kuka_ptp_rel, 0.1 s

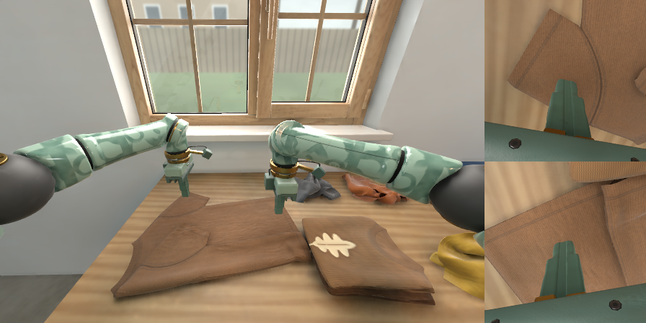R joints 121 21 -91 77 135 -115 3, 641 -106 833, 0 0 -100, -100 -1 0, 0. L joints 125 19 -104 52 -109 109 -94, 717 186 834, 0 -1 -100, -100 1 0, 0. Torso joints 103. Base. Head 0 26. Camera 281 0 1160, 90 0 -44, 0 -100 0

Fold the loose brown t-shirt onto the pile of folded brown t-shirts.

R: PTP_REL {A1 -0.09, A2 -0.09, A3 0.01, A4 -0.24, A5 -0.03, A6 -0.01, A7 -0.14}
R: GRIP(0.4)
L: PTP_REL {A1 -0.10, A2 -0.18, A3 -0.04, A4 -0.39, A5 0.03, A6 0.01, A7 -0.22}
SET_base({forward 6.2, left 0.0, turn_left 0.00})
